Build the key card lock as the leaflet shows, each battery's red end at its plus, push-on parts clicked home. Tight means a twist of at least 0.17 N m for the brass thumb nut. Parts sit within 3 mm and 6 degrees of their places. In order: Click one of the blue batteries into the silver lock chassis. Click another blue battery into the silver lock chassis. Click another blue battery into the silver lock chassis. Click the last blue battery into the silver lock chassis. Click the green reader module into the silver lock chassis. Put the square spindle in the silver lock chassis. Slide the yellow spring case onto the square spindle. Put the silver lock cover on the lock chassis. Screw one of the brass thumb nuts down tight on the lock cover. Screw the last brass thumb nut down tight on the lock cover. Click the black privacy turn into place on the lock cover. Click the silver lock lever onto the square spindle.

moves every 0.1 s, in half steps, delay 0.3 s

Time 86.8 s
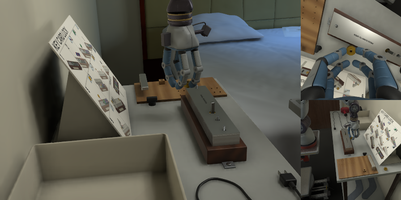C521 R518571474500600502558501418019t518483647i518519647m482511645r482489645e585443467

R539488385497430500500t500505498i500493497m500498499r500502499
R539490385497430500500t500506498i500492497m500497499r500503499
R538504389499434499500
R534520399499440499500t500507498i500490497m500496499r500504499
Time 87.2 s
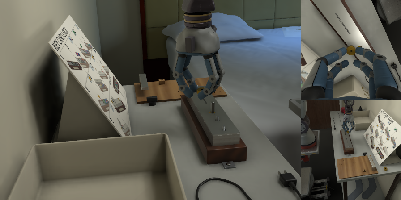C521 R525569450500600502590501456020t518483647i518519647m482514645r482486645e593441459

R523538430499458499500t500507497
R512544462499476499500i499491497m500499499r500501499
R504534484t500505498i499493498m500502500r500498500
Rt500504499i499494498m500504501r500496501
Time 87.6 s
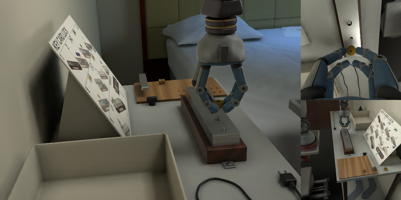C521 R533570427500600502600500503019t518483647i518518646m482511644r482489644e595441453

Rt500506498i499491497m500501500r500499500
Rt500508497i499488496m500496499r500504499
Rt500509496i499487495m500494498r500506498
R500502500t500510496i499486495
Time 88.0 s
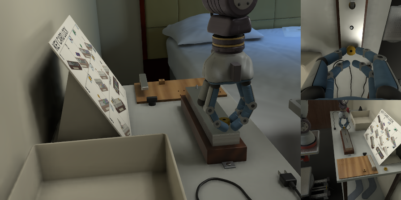C521 R535576422500600502599500514019t518483647i518519646m482511644r482489644e591442449

R500504500t500509497i499488496r500502499
R500506500t500507497i499489496m500500501r500500501
R500506500t500507498i499490497m500501501r500499501
R500508500t500506498i499491497m500502501r500498501
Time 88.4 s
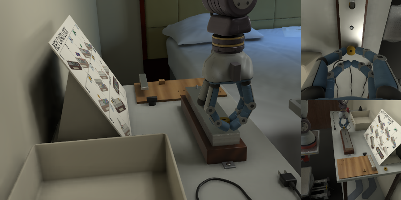C521 R535576422500600501599500514018t518484646i518518646m482507643r482493643e591442449

R500506500t500505499i499493498m500503501r500497501
R499504499i499494498m500504501r500496501
Rt500504499i499495499m500504501r500496501
Rt500503499i499496499m500504501r500496501
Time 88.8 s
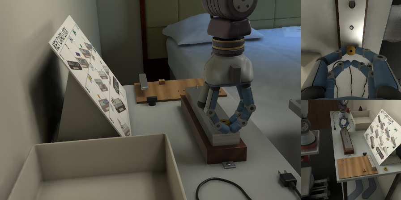C521 R535577422500600501599500514019t518483647i518518646m482508644r482492644e590443448

Ri499496499
R500502500500502500500t500505499i499492498m500499500r500501500
R499502501500512500500t500511496i499483494m500489496r500510496
R496502501499528499500t500518492i499473488m500479490r500521490
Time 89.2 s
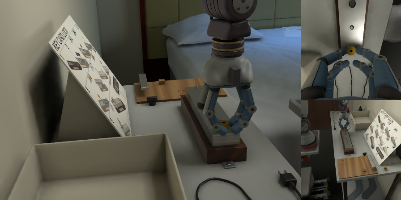C521 R535578422500600501599500514020t518484647i518519647m482512645r482488645e589443448

R490500502499564499500t500521490i499470485m500478488r500522488
R485500505499598501500t500518492i499474488m500487493r500514493
R485500507499614501500t500516493i499476490m500490495r500510495
R486500512500618500500t500515494i499478491m500491496r500509496
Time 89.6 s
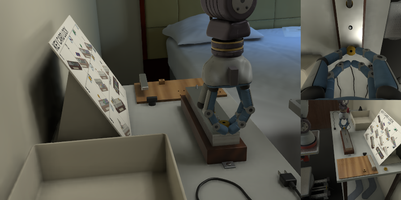C521 R534578422500600501600500504018t518484647i518518646m482506643r482494642e589443448

R489500514500620500500t501514494i498479491m500492496r500508496
R490500516500620500500i498480492m500493497r500507497
R496500518500620500500t500513495i498481492m500494497
R499502518500618500500i498481492r500506497
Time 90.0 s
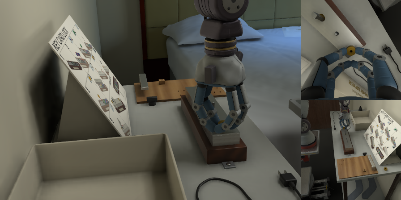C521 R531578423500600500575500434017t518484647i518518646m482506642r482494642e587443449

R503500520499618501500i498481492
R507500518499620501500i498481493
R512500517500620500500t501512495i498481493
R513500513500618500500i498481493m500494498r500505498
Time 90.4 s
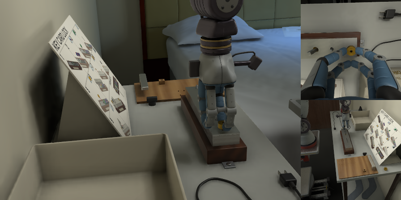C521 R530578427500600500499500400018t518484647i518518646m482506643r482494642e587443450

R516502510500618500500i498481493m500495498
R519502507500620500500i498481493
R520500502500620500500t500511496i498482493
R520500497499620501500i498482493
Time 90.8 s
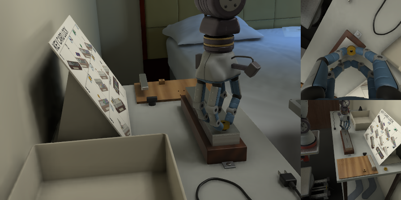C521 R532578430499600499424499436018t519485647i518518647m482506643r482494642e589442452

R518502493499620501500i498482493
R517502491500618500500i498482493r500505498
R514500488499618499500t500510496i498482493m500496498r500504498
R511500486499620501500i498483493
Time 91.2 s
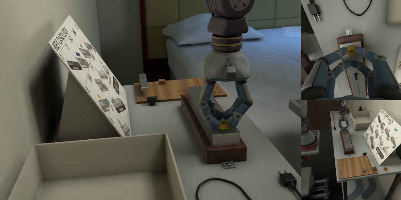C521 R536578431498600500401498516018t519485647i518519647m482506643r482494643e592441452

R508502483500620500500i498483493
R504502482500620500500i498483494
R500500480500620500500t500511496i498482493m500495498r500505498
R495500482499620501500t500512495i498481492m500494497r500506497
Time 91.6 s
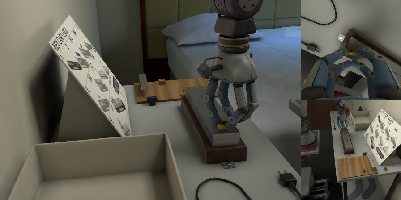C521 R539578429498600501448498585018t519485647i518518646m482506643r482494643e594441452

R491502483499618501500i498481492
R490500485500612500500i498481492
R493500490499572499500i498481492
Rt500513495i498480492m500493497r500507497
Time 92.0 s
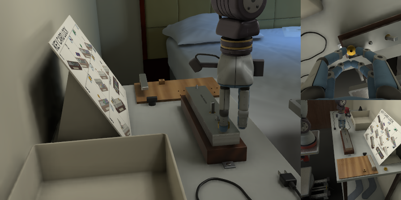C521 R539578425499600502531499595018t519484647i518518646m482506643r482494643e593442450

R500500500500504500500i498479492
Ri498479492
R500500500500500500500i498480492
Rt500510497i499485495m500495498r500505498
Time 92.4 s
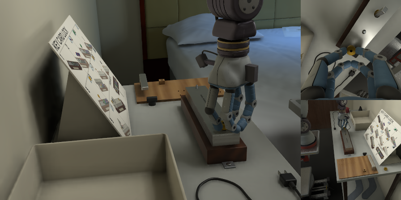C521 R537578423500600501575499566018t519484647i518518646m482506643r482494642e591442449

R500500500500498500500t500503499i499495498m500498499r500502499
R501500501500494500500t500499500i500501500m500501500r500499500
R503500503500480500500
R504498504500460500500t500499500m500501500r500499500
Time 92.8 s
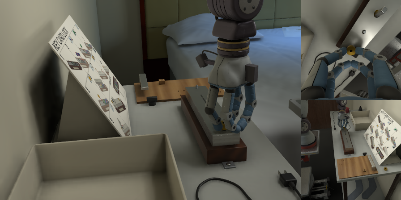C521 R537578423500600502575499566018t519484647i518518646m482506643r482494643e591442449

R507496510499428499500i500501500m500501500r500499500
R507496515499398499500t500497500i500503500m500503500r500497500
R505498518499384499500t500493499i500507499m500510501r500490501
R502498518499380499500i500506500m500512503r500488503
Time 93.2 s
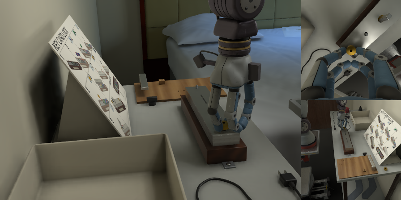C521 R538578423499600502559499581022t519482647i518520647m482508643r482492643e592442449

R498498520497380500500t500497499i500503500m500511503r500489503
R495498517499378501500i500499500m500507502r500493502
R490500516500378500500i500498500m500504501r500496501
R487500513500378500500
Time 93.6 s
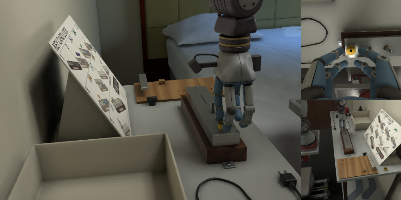C521 R539577427500600500480500598034t519476646i518526646m482517645r482483645e593441451

R482500510499380499500i500498500
R480500506500380500500m500501500
R482500502500380500500
R483500497500380500500r500499500
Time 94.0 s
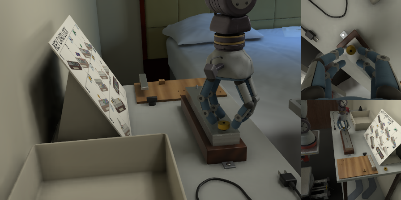C521 R537577430500600499412500548033t519476646i518524646m482522646r482478646e593441452

R483500495500380500500
R484500490500378500500
R487500487499378501500
R490500485499380501500
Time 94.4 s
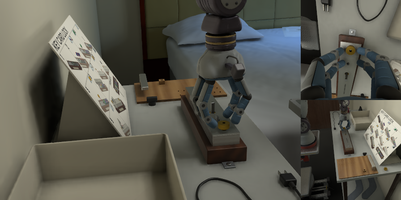C521 R533577430501600500407501464031t519476646i518523646m482523646r482477646e590442452

R494500483500380500500
R497500483500380500500
R501500482499380499500
R504500482497380500500
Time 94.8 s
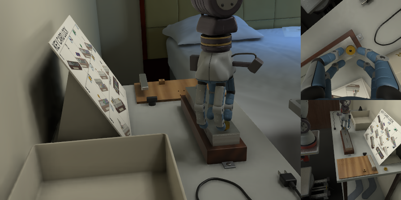C521 R530577428500600500467500405031t519476646i518523646m482523646r482477646e588443451

R508500483497380500500
R513500487499380501500
R515502490500380500500
R515502493500380500500
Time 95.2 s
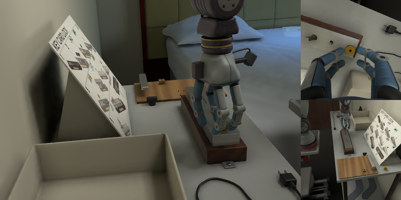C521 R531577424501600500551499414031t519476646i518523646m482523646r482477646e587443449

R517504497500380500500
R517504500497388500500
R511504500499428499500
R504500501500472500500
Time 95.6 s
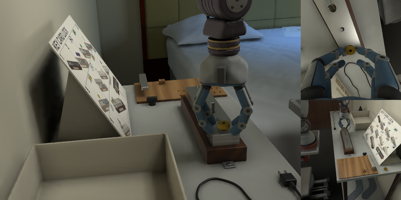C521 R534577422501600500599499483031t519476646i518523646m482523646r482477646e589443448

hold
hold
Ri500499500m500499500r500501500
R500500500500502500500t500504500i500496500m500496500r500504500
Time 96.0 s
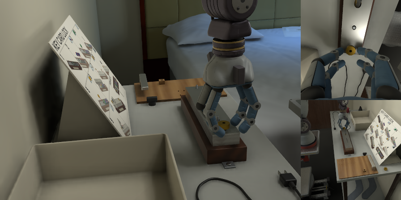C521 R536578422501600500596499526031t519476646i518523646m482523646r482477646e590443448

R500500500500504500500t500507500
R499500499500510500500t500509500i500496500m500496500r500504500
R496500499500526500500t500504500i500496500m500496500r500504500
R493502499500546500500t500498500i500496500m500496500r500504500
R487502502500578500500i500501500m500496500r500504500
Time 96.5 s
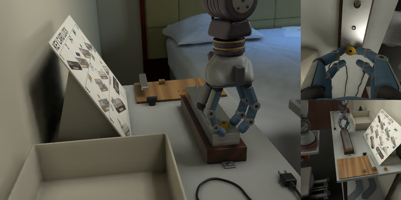C521 R536578422501600500597499525025t519480646i518520646m482520646r482479646e590443449

R483500503500604500500t500518493i500479491m500479491r500521491
R483500506501618499500t500534483i500458474m500460474r500540474
R486500509503620500500t499542471i500447455m500453458r500547458
R489500512503620500500t499537476i500451462m500464470r500536471
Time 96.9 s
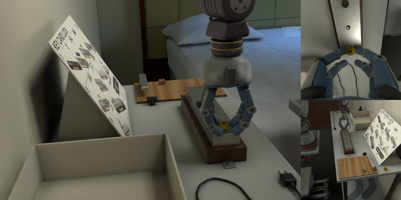C521 R534578422501600500600499491022t519480647i518518647m482516646r482484646e589443448

R490498513500620500500t500535479i500454467m500467476r500533476
R493498516500622500500t501533481i500456471m500470479r500530479
R497498517501622501500t501532483i500458473m500471481r500529481
R500498517503620500500t500530483i500459474m500472481r500527482
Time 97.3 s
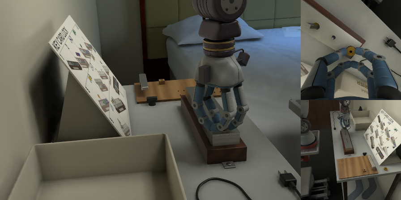C521 R531578424501600500559500419016t518484646i518516645m482504641r482495641e587444449

R505498515501620499500t500529484i500460476m500473483r500526483
R509498514500622500500t500529485i500462477m500475484r500525484
R512498514501622501500t500528486i500463478m500475485r500524485
R513498510500620500500i500463479m500476485r500524486
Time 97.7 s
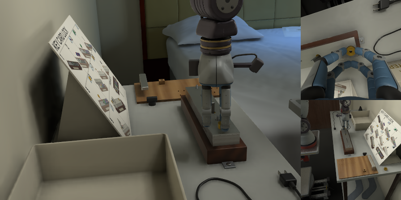C521 R530578428501600500476500403016t519484646i518516646m482505641r482495641e587443450

R516500507500620500500t500527486i500464479r500523486
R517498503501620499500i500465480m500477486
R517498500501620499500t500526487i500465481m500478487r500522487
R517500497500622500500
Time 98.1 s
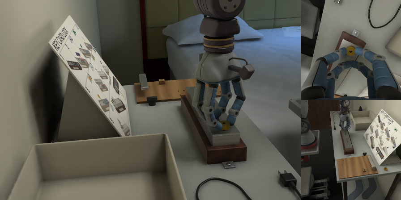C521 R532578430501600500411500455017t519484646i518516646m482505642r482495641e589443451

R515498493501622501500i500466482m500479488r500521488
R514498488501620499500
R511500486501620499500t500525488
R507500484500622500500i500467482r500520488
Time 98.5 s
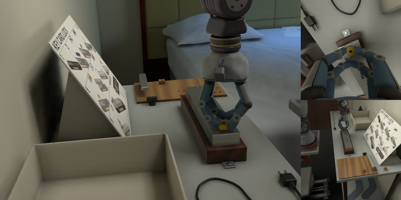C521 R536578430501600500408501540017t519484646i518516646m482505642r482495642e591442452

R505500483501622501500m500480488
R500500483501620501500
R497500483501620499500
R494500483501622499500t500524489i500468483m500480489r500519489
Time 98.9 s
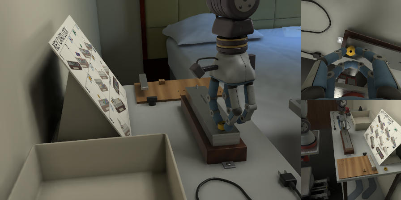C521 R539578428501600500471500596017t519484646i518517646m482505642r482495642e592442451

R491500486500614500500
R494500492500572500500
R497500497500528500500
Rt499523489i500469484m500481489r500518490
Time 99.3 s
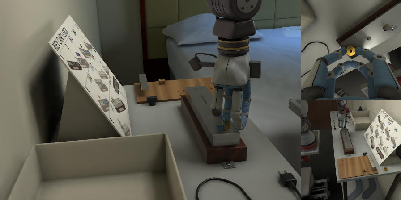C521 R538578424501600500554499584017t519484646i518517646m482505642r482495642e591442449

Ri500470485m500482490
Rt500517493i500477490m500486493r500513493
R500500500500498500500t500506498i500492497m500495498r500505498
R500500500500494500500t501500500i500500501m500499500r500500501
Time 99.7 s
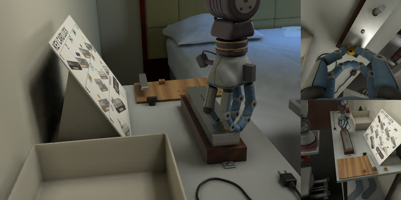C521 R537578423501600500578500562017t519484646i518517646m482505642r482495642e591442449

R503500503500480500500t500499500i500501500m500501500r500500499
R504500504500460500500r500500499
R506498508500428500500t500499499i500500499m500501499r500500499
R507496513499398501500t500497500i500502500m500502500r500498500
R506496517497384500500t500494500i500505500m500509502r500491502
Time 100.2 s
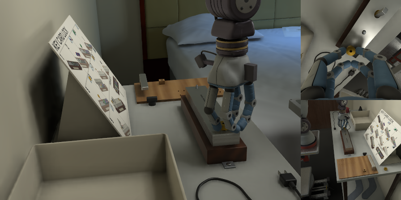C521 R537578423501600500571499570021t519482647i518519647m482507643r482493643e591442449

R503498520499380499500i500506500m500512503r500488503
R499498518500378500500t499498500i500503500m500512503r500488503
R495498517499378501500i500500499m500508502r500492502
R490500516499380501500i500499500m500505501r500495501
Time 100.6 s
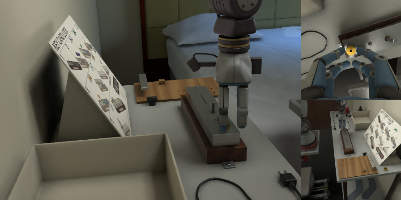C521 R539577426501600499507500600029t519477646i518522647m482512644r482488643e593442451

R487500513499380501500i500499500r500497501
R485500510500380500500
R483500506500380500500
R483502503500378500500m500501500
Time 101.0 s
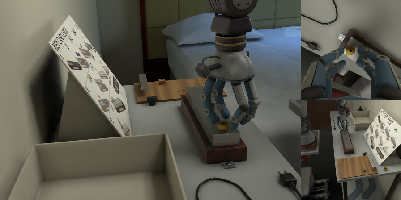C521 R537577430501600500428501570032t518477646i518524646m482522646r482478646e593441452

R483500500499378499500
R482500496497380500500
R483500492499380501500
R487500487499380501500
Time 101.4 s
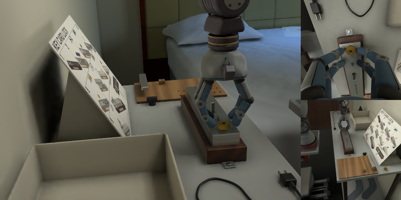C521 R534577431501600500401501490031t518477646i518524646m482523646r482477646e591442452

R490500485499380501500
R491500483499380501500
R495500482500380500500
R501500482500380500500
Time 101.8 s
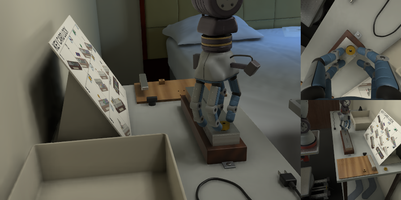C521 R531577429501600500443500418031t518477646i518524646m482523646r482477646e588443451

R504500482499378501500
R507500484497378500500
R511500486497380500500
R514500488499380501500
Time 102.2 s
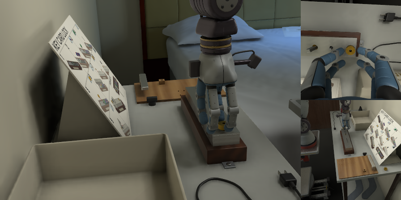C521 R530577425501600500526500403031t518477646i518524646m482523646r482477646e587443449

R517502491499380501500
R518504495500380500500
R517504500500388500500
R510502501499428501500
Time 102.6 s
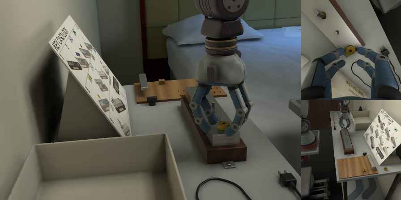C521 R533577422501600499591499458031t518477646i518524646m482523646r482477646e588443449

R503502500500472500500
hold
R500500500500500500500
hold
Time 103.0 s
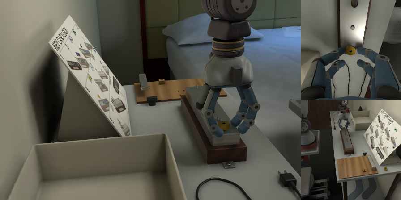C521 R535578422501600499598500521031t518477646i518524646m482523646r482477646e589443449

hold
Rt500501500i500499500m500499500r500501500
R500500500500502500500t500504500i500495500m500496500r500504500
R500500500500506500500t500504500
R499500499500510500500t500504500i500495500m500496500r500504500
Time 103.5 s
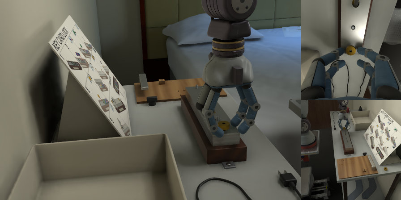C521 R535578422501600500598499521031t518477646i518524646m482523646r482477646e589443448

R496500499500526500500t500504500i500495500m500496500r500504500
R492502500500546500500t500504500i500495500m500496500r500504500
R489502503501578499500t500499500i500501500m500496500r500504500
R485500505501604499500t500516493i500477489m500479490r500522490
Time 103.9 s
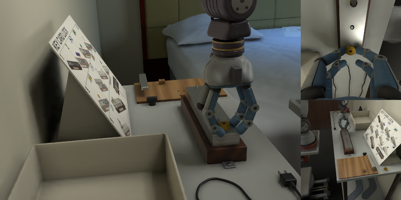C521 R535578422501600500599499516022t518481646i518519647m482519646r482481646e589443448

R483500506500616500500t500531483i500458473m500461475r500539475
R485500510500618500500t500537477i500451464m500459468r500541467
R487498513501620499500t500533480i500454468m500468477r500532476
R490498516501620499500t500532481i500455470m500470479r500531478
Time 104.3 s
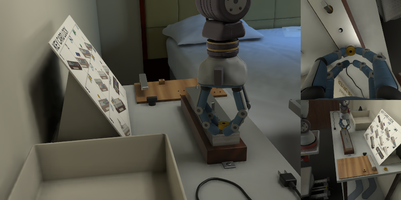C521 R532578423501600500590499456018t518483646i518517646m482506642r482494642e588443448

R493498516503620500500t501531483i500456472m500471481r500529480
R497498517503618500500t501530483i500457472
R503498517501618499500i500457473r500528481
R506498517500620500500t500530484i500458474m500472482r500528482
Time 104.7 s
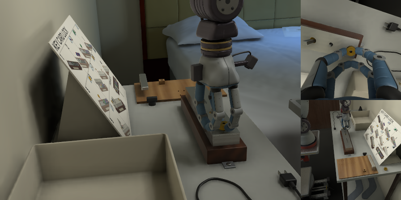C521 R530578425501600499526499403016t518484645i518517646m482505641r482496641e586444449

R509498514501620499500t499529484m500473482r500527482
R513498513501620499500i500459475m500474483r500527482
R514498508501620499500t500528485i500460476m500475484r500526483
R516498507501620499500
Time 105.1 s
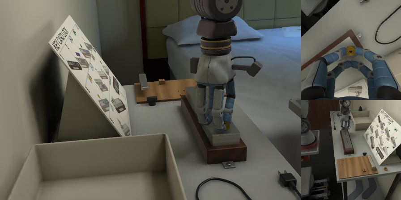C521 R531578429500600499444500417016t519484646i518516646m482505641r482495642e587443451

R517498503501620499500t501528486i500461477m500475485r500525484
R517498500500620500500m500476485
R517498494501620501500t500527486i500462478
R517498491501620499500m500477485r500524485
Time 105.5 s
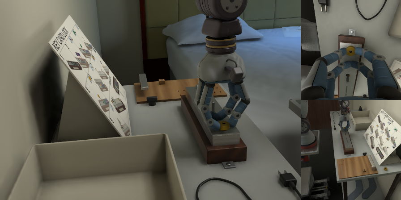C521 R534579431501600500401501489017t518484646i518516646m482505641r482495642e589442452

R514498488501620499500t500526487i500464480m500477487r500523486
R511498486501620499500
R507498484500620500500i500465481m500479488r500522487
R504498482500620500500t500525488
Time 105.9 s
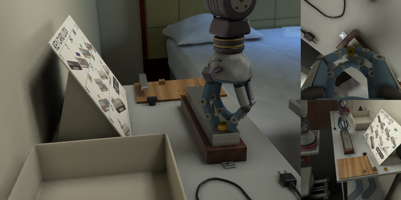C521 R537578430501600500427501568017t518484646i518516646m482505641r482495642e591442452

R500498483500620500500t500524488i500466482m500480488r500521488
R495500482501620499500
R491500483501620499500
R491498486501612501500
